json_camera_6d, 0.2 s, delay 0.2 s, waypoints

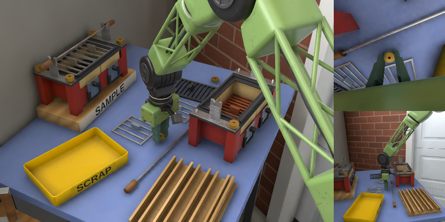R -19 82 1197, -1 80 61, -65 45 -61, 24. Base. Camera 797, 1 -80 -60
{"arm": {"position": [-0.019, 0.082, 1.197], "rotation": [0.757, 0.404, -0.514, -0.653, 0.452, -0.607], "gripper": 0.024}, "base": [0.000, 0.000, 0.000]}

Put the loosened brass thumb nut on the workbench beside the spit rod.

{"arm": {"position": [-0.020, 0.085, 1.200], "rotation": [0.758, 0.396, -0.519, -0.653, 0.452, -0.608], "gripper": 0.000}, "base": [0.000, 0.000, 0.000]}
